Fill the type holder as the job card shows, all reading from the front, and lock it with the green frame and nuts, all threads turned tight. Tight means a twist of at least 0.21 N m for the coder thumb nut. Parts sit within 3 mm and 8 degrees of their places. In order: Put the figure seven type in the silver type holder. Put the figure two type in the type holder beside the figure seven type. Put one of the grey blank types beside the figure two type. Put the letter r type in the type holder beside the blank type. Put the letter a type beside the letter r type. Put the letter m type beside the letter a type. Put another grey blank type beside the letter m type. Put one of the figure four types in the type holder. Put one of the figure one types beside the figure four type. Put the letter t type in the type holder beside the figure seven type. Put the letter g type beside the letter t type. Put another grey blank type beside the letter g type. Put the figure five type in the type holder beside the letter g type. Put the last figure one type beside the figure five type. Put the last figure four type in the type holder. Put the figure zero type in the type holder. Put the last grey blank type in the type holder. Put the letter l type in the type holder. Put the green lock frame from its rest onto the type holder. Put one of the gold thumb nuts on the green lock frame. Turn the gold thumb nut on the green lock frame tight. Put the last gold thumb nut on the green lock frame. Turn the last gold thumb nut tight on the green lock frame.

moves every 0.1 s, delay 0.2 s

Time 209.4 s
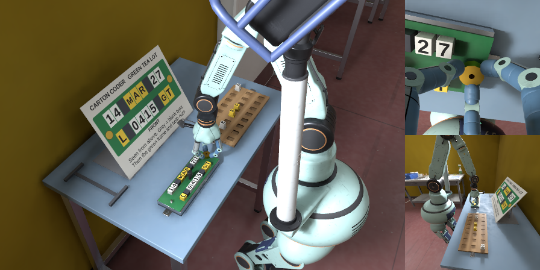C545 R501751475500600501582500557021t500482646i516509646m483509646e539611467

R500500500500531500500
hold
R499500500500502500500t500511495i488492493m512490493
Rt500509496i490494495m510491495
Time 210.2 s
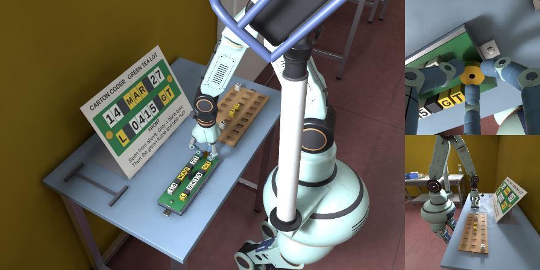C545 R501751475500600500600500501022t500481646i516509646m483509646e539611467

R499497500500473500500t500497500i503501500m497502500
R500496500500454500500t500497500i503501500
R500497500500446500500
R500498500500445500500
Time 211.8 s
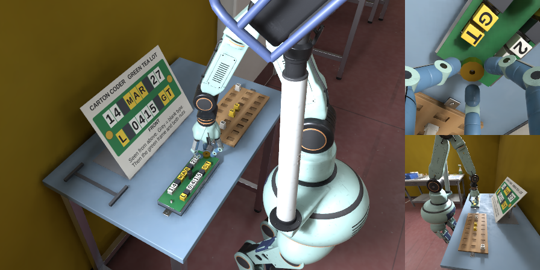C545 R501749475500600500408500540030t500477647i520512647m480511646e540610466

R500500500500444500500
R500500500500445499500
R500500500500445499500
R500500500500445500500
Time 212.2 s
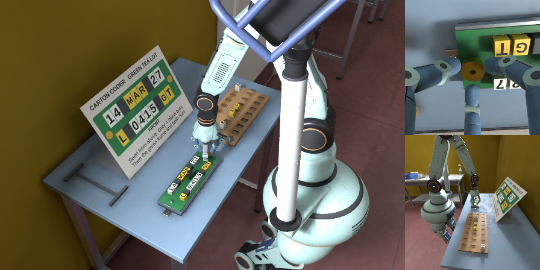C545 R501749475500600500414500449030t500477647i520512647m480511646e540610466

R500500500500445500500
R500500500500446500500
R500502500500444500500
R500503500500446499500
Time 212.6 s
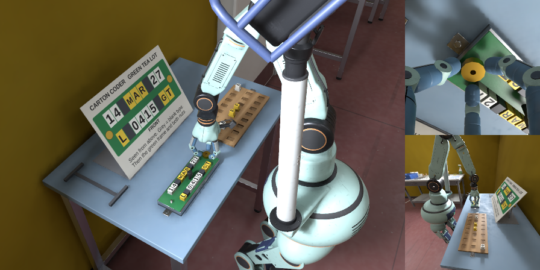C545 R501749475500600500481500402030t500477647i520512647m480511646e540610466

R500503500500446499500
R500503500500449500500
R500502500500468500500
R500501500500489500500
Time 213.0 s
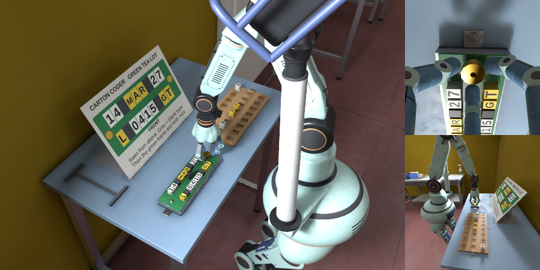C545 R501750475500600500560500420030t500477647i520512647m480511646e539610466

R500500500
hold
R500500500500501500500t500505500i496498500m504498500
R500500500500502500500
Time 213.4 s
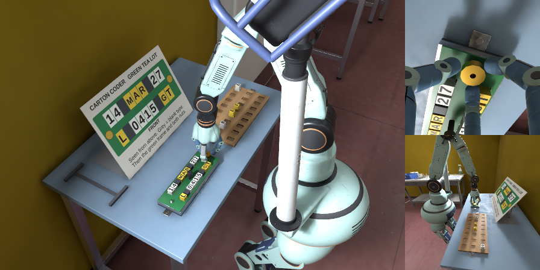C545 R501751475500600500574500433030t500477647i520512647m480511646e539611467

R500500500500504500500t500505500i496498500m504498500
R500500500500509500500t500501500i499499500m501500500
R500500500500515500500t500505498i493496497m506496497
R500500500500531500500t500510495i486493493m512492493
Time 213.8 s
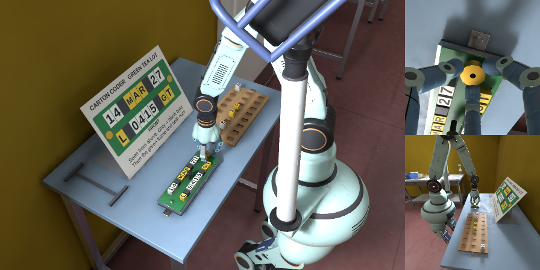C545 R501751475500600500570500429025t500481647i518510647m483511647e539611467

R500500500500546500500t500511494i485492492m514490492
R500500500500553501500t500510496i487494494m511491494
R500500500500554501500t500510495i486493493m512490493
R500499500500554500500t500512495i485492492m513489492
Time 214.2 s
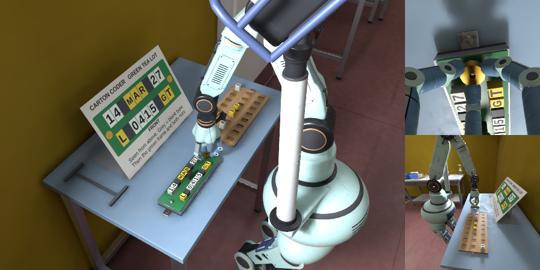C545 R501751475500600500524500403022t500482646i517509646m484511646e539611467

R500499500500555499500t500512494i484492491m514489491
R500500500500554500500
R500500500500555500500m514489492
R500499500500554500500
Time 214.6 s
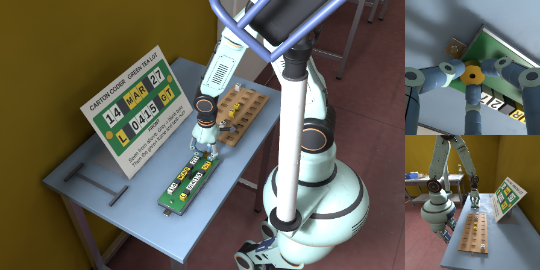C545 R501751475500600500445500417021t500482646i516509646m484510646e539611467

R500499500500555500500
R500499500500555500500
R500499501500554500500
R500499500501554500500
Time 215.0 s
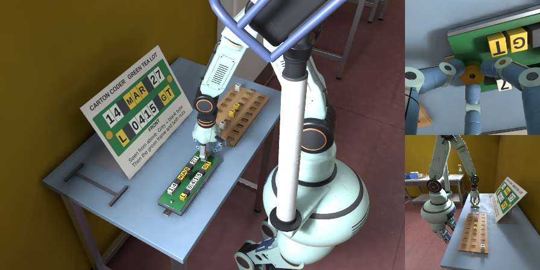C545 R501751475500600500401500485021t500482646i516509646m484510646e539611467

R500499500501554500500
R500499500500554501500
R500499500500554501500
R500499500500554500500
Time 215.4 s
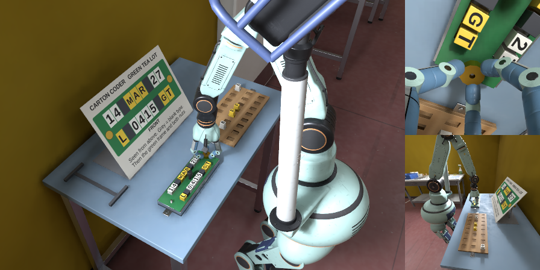C545 R501751475501600500422500563021t500482646i516509646m484510646e538611467

R500499500500554500500
R500499500500554500500
R500499500500554500500t500513494i486492492m514488491
R500499500501555500500
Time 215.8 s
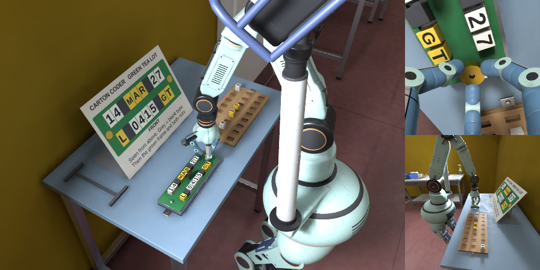C545 R501751475500600500493500600021t500482646i516509646m484510646e538611467

R500499500501555500500
R500499500500554501500
R500499500500553501500
R500499500501554500500
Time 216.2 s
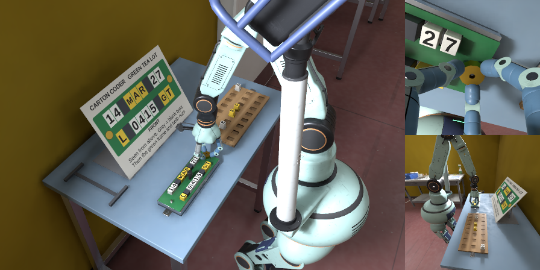C545 R501751475500600500570500572021t500482646i516509646m484509646e538611467

R500499500501551500500
R500499500500531500500
hold
Rt500511495i488493494m511489493
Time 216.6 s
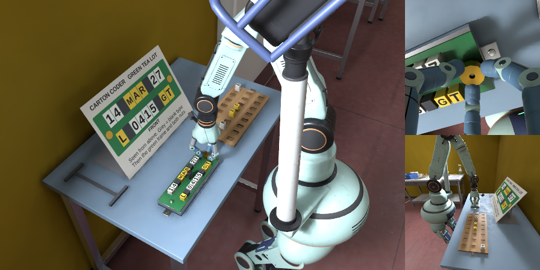C545 R501751475500600500600500505021t500482646i516509646m484509646e539611467

R500499500500500500500t500509497i491494496m509491495
Rt500507497i493496497m507493496
R500499500500497500500t500502499i497498499m503498499
R499499500500491500500t500499500i501500500m499501500
R499497500500473500500t500497500i502501500m498502500
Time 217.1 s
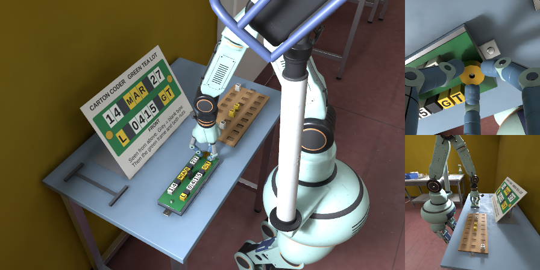C545 R501751475500600500600500501022t500481647i516510646m483509646e539611467

R500496500500454500500i502501499
R500497500500446500500
R500498500500446500500m499500500
R500499500500445500500t500499500i501500501m499500500
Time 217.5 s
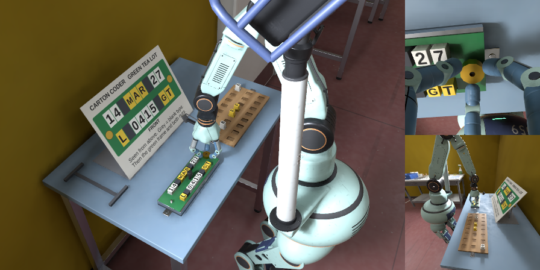C545 R501750475500600500587500549027t500478647i518511646m481511646e540610466

R500500500500445499500i501500501
R500500500500445499500t500499500i501500501
R500500500500446500500
R501500500499445500500
